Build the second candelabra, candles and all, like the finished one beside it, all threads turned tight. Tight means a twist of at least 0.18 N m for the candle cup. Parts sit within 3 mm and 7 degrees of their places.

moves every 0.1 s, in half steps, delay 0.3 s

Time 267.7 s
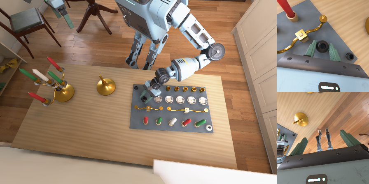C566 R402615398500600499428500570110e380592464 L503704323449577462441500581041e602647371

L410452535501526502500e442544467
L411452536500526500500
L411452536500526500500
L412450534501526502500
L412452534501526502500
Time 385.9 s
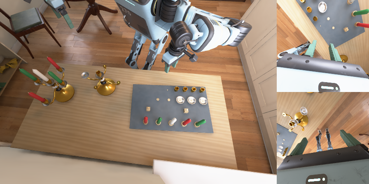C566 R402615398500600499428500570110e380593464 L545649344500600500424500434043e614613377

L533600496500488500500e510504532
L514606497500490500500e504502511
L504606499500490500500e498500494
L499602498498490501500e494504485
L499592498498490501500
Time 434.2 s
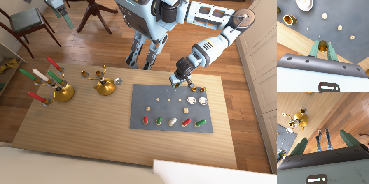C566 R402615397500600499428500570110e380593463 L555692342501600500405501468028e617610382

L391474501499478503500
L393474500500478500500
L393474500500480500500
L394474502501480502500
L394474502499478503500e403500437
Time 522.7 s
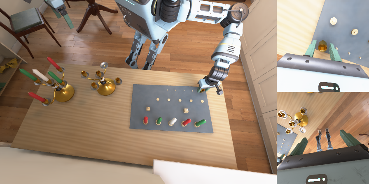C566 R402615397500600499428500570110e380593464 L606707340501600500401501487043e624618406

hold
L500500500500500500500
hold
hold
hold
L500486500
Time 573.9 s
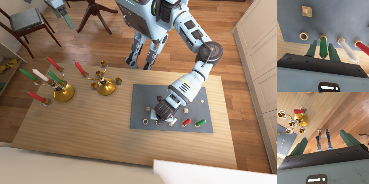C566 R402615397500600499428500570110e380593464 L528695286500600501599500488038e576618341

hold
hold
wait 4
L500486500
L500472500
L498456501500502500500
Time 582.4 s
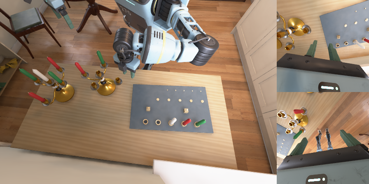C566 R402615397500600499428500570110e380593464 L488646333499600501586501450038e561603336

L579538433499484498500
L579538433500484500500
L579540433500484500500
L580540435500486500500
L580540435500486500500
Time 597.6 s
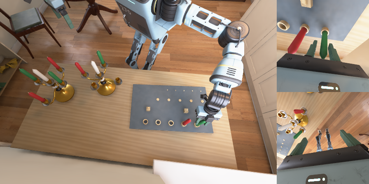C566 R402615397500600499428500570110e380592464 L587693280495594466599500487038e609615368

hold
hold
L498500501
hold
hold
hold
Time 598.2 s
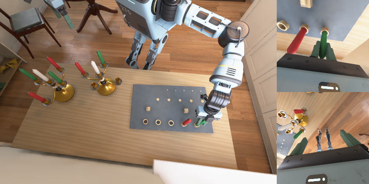C566 R402615397500600499428500570110e380592464 L587693280496594466599500487020e609615368

hold
L498486501
L500472500
L500456500e509508513
L501444502501502502500e509504518
L499424503500504500500e510498515
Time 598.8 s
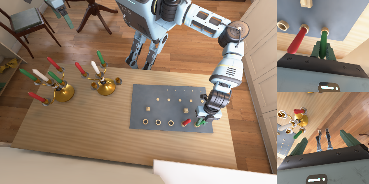C566 R402615397500600499428500570110e380592464 L587693280496594466599500487020e609614368

L495404504500508500500e509498513
L481394505500510500500
L466402513500510500500
L443412520500510500500
L426424526500510500500
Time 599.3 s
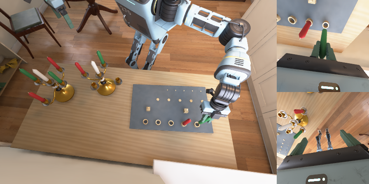C566 R402614397499600499428500570110e380592464 L586671281493594466598501483020e612614372

L412446532500510500500
L402466536500510500500e486500480
L398480535500510500500e484504476
L396488536500508500500
L394486537500508500500
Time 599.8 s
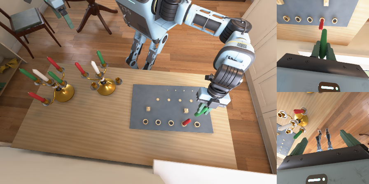C566 R402615398499600499428500570110e380592464 L567651288490594467596500473020e610613370

L395494538502508499500
L394490537501508502500
L394492537501510502500
L395490538500510500500
L395490538500508500500
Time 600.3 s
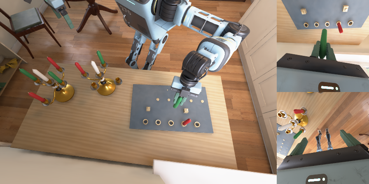C566 R402615397500600499428500570110e380592464 L539648298488594468594500466020e603612360

L392490537499508503500
L394492537501508502500
L395492538500510500500e425488450
L395490538500510500500e423484455
L395488538500508500500
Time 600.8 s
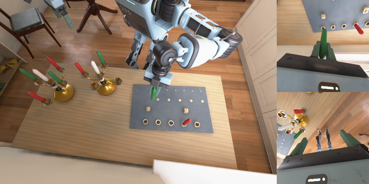C566 R402615397500600499428500570110e380592464 L510645309485594469591501458020e587610347

L394490537500508500500
L394492537499508503500
L395490538499508503500
L395488540500510500500e397480482
L395490538500510500500
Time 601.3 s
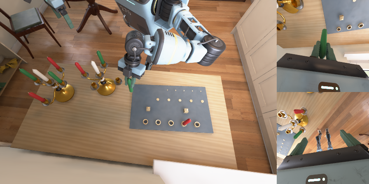C566 R402615397500600499428500570110e380592464 L481643319483594471587500451020e562607336

L395490538501508502500
L395492538501508502500
L400492536500508500500
L412496532500508500500
L442508522501506502500
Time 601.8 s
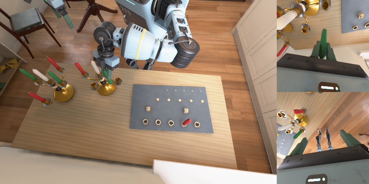C566 R402615398500600499428500570110e380592464 L455641329481594472583500445020e540603333

L472520511499504503500
L493516503
L500506500500502500500
hold
hold
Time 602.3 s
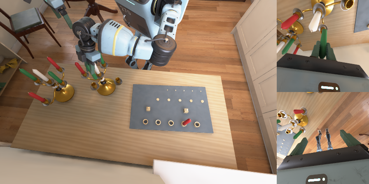C566 R402615397500600499428500570110e380592464 L436642336479594473580501440020e521604336

hold
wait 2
L495506493e496496501
L488514485e494496502
L479520478e488506502
L478524476
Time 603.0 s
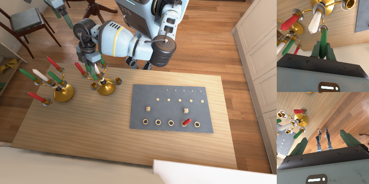C566 R402615397500600499428500570110e380592464 L436642336479594473579501439020e521604336

L483524483
L493518492
L499518498
L500520500
L500522500
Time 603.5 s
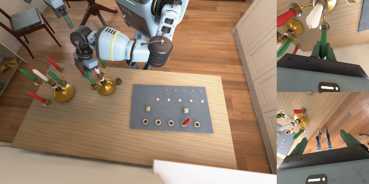C566 R402615397500600499428500570110e380592464 L432648331479594473579500439020e518605336

L500522500
L500518500
L500512500
L500508500
hold
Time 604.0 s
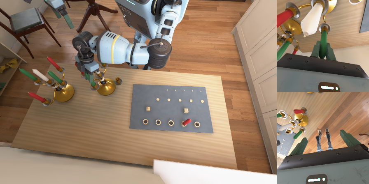C566 R402615397500600499428500570110e380592464 L431654331479594473579500439020e519609336

hold
L499500498500500500500
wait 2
L500500500
L500500500500500500512
hold
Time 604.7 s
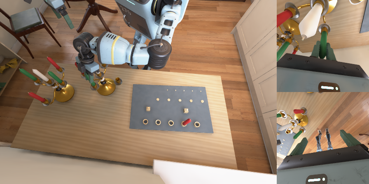C566 R402615397500600499428500570110e380592464 L431654331479594473579501439020e519609336

hold
hold
hold
hold
L500490500
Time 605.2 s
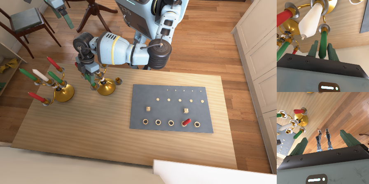C566 R402615397500600499428500570110e380592464 L431654330479594473579501439032e519609336

L501478502
L501456502
L501440502
L500428500502498499500
L506428500
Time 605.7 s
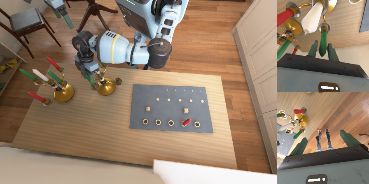C566 R402615397500600499428500570110e380592464 L431651331479594473579501439032e519608336

L523424493503492497500
L547430484507488495500
L574464474509488495500e550480491
L592506467507488495506e580504484
L600530464507488497500e590518484
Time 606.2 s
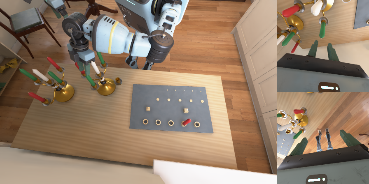C566 R402615398500600499428500570110e380592464 L436629329482595475582501443032e520598337

L598536464507490497500
L596538465507490497500
L596540465506490498500
L598538464506490498500
L598536466507490495500
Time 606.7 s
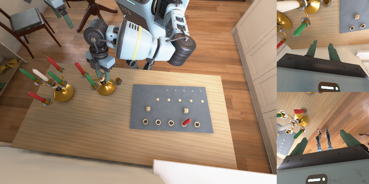C566 R402615397500600499428500570110e380592464 L462635320487597480588502452038e543602334

L597536467507490495500
L594536466506490498500
L596538465506490498500
L598538464507490497500
L596538465507490497500
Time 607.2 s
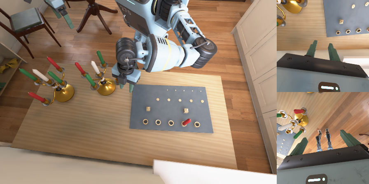C566 R402615397500600499428500570110e380592464 L488645310491598484592502461038e566608337

L597538467506492498500
L597536467505492496500
L597536467507490495500
L596538465507490497500
L596538465506490498500
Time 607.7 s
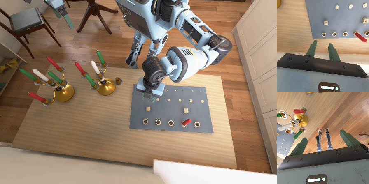C566 R402615397500600499428500570110e380592464 L515655301494599489595502469038e584612345

L595536468506490498500
L595536468507490497500
L594538466507490497500
L595538468506490498500
L591534469506492498500
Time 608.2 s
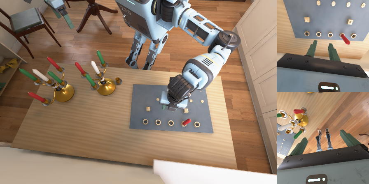C566 R402615398500600499428500570110e380592464 L541665291497600495598502479038e593613351

L581530471505492496500
L559524480503494497500
L535514486502496499500
L517506494
hold
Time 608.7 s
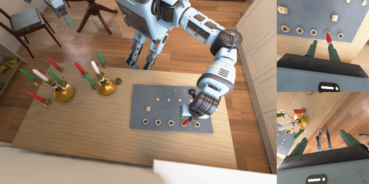C566 R402615397500600499428500570110e380592464 L563674284500600500599500486038e595613353

hold
hold
hold
L507508502
L511518502
L510536503
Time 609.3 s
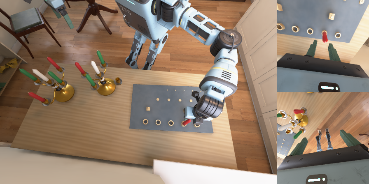C566 R402615397500600499428500570110e380592464 L566675283500600500599500487038e595613353

L504552500
L502562499
L500562500
L500550500
L498536501
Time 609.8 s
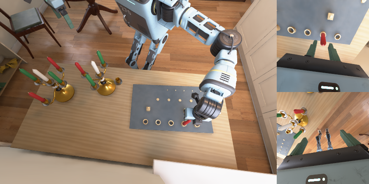C566 R402615398500600499428500570110e380592464 L568684283500600500599500487038e595615353

L498520501
L500508500
hold
L500502500
L500500500500500500477
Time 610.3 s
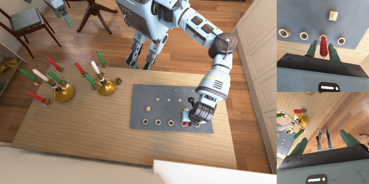C566 R402615397500600499428500570110e380592464 L568694283500600500599500487038e593616351

L500500500
hold
hold
hold
hold
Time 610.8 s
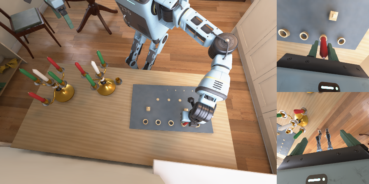C566 R402615397500600499428500570110e380592464 L568694283500600500599500487020e593616351

L500486500
L500470500
L498456501500502500500
L491448505500506500500
L466448522500512500500
L440452538500518500500
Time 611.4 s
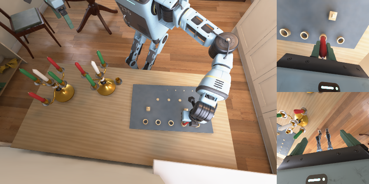C566 R402615397500600499428500570110e380592464 L568691283500600500599500487020e594616352

L421460550500520500500
L411468553500520500500
L408472557500520500500
L408472557500520500500
L408472557500518500500
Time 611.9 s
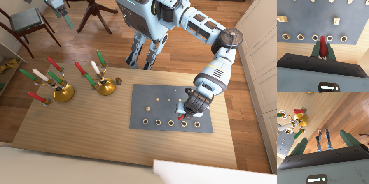C566 R402615398500600499428500570110e380592464 L553678292500600500596500473020e597613354

L406472557503518501500
L408474557503520501500
L408474557500520500500e461504470
L408472557500520500500e453498467
L408470557500520500500e446498465
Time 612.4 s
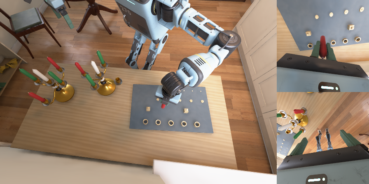C566 R402615398500600499428500570110e380592464 L528670308500600500590500456020e591614349

L408472557500520500500e437504464
L406472556501520502500
L406474557501520502500
L408474557500520500500
L408472557500518500500
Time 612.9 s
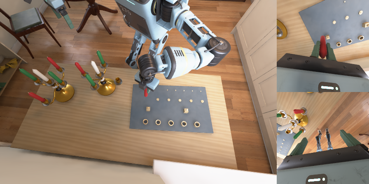C566 R402615397500600499428500570110e380592464 L506663322500600500581500441020e579614342

L408472557500518500500e405490477
L411474553500518500500
L421476550501518502500
L442482538501514502500
L464488523500508500500
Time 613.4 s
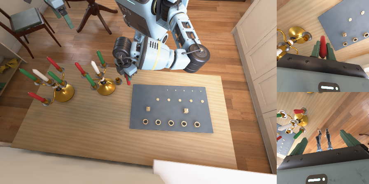C566 R402615397500600499428500570110e380592464 L478655339500600500568500426020e550614334

L485494510
L496498501
hold
hold
hold
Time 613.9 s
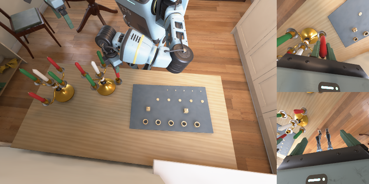C566 R402615397500600499428500570110e380592464 L467652346500600500561500421020e540613333

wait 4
L496514500
L490526497
L490528497
L495526498
L497524499
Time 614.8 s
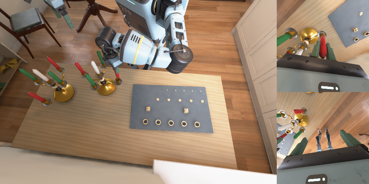C566 R402615398500600499428500570110e380592464 L466655346500600500561500421020e540614333

L497522499
L500522500
L501524502
L501520502
L500516500
